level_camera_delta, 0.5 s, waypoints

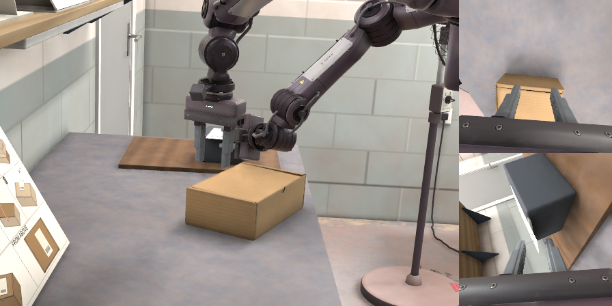R 15 460 1854, -59 24 77, -6 94 -34, 30. L -12 390 1403, -1 100 0, -89 -1 46, 47. Base. Camera 1412, 1 26 97, 100 -5 0

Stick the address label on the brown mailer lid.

R495503506500500501470 L500500500 B500500500
